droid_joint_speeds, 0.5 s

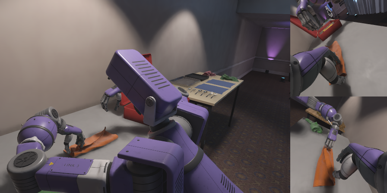R joints 134 76 -74 105 115 -73 -24, 500 -273 182, 5 7 -100, 57 81 9, 36, tips 15 22 124, 21 72 125, 4 73 125, -12 72 122. L joints 119 23 -78 80 111 -69 -48, 542 -41 50, -1 -5 -100, 18 98 -6, 50, tips 15 -14 124, 21 -80 125, 4 -78 125, -13 -79 122. Torso joints 251. Base. Camera -57 602 604, 37 -88 -31, -91 -41 9

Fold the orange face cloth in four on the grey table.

[0.00, 0.00, 0.00, 0.00, 0.00, 0.00, 0.00, 0.63, 0.000, 0.000, 0.000, 0.000, 0.000, 0.000, 0.000, 0.000, 0.000, 0.000, 0.000, 0.000, -0.01, 0.00, 0.00, -0.02, 0.00, 0.00, -0.02, 0.48, 0.000, 0.000, 0.000, -0.003, 0.005, 0.000, 0.000, -0.004, 0.001, 0.000, 0.000, 0.000, 0.000, 0.000, 0.000, 0.000]
